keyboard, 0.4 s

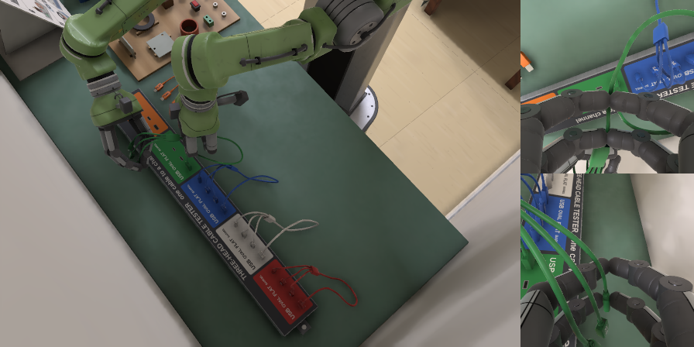R -194 891 361, 35 60 -72, -77 -25 -58, 0, tips 18 -4 146, 18 8 147, -18 8 147, -18 -11 147. L -76 837 394, -11 99 -3, 28 0 -96, 0, tips 18 8 131, 18 -5 131, -18 -6 131, -18 7 131. Base. Camera 980, 6 93 36, 100 -6 0

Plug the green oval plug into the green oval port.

R> d33 f2 w15 k1 q2 l8 thumb 0 -1 -1 index 0 1 -1 L> d23 f2 s6 e9
